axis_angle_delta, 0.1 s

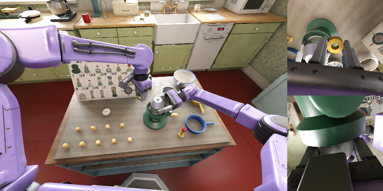R 479 -45 152, -39 91 -12, -92 -40 0, 72. L 481 39 222, 0 1 -100, 80 59 0, 35. Base. Camera 127 5 641, 65 4 -76, 6 -100 0

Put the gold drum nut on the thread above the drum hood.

right position: 0.0 0.0 0.0; rotation: -0.15 0.19 -0.97 0.1; gripper: 6.2
left position: -0.2 -6.4 2.3; rotation: 0.00 0.00 1.00 11.5; gripper: 2.5
base: 0.0 0.0 0.0
